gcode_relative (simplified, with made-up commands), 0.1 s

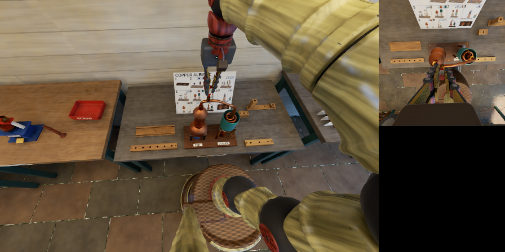R 410 81 480, 1 0 -100, 0 -100 0, 12. Base. Camera 38 188 872, 47 -3 -88, -6 -100 0

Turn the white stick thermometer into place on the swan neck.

G91 G1 X0.1 Y0.0 Z-2.4 A0.0 B0.0 C0.0 S8.6
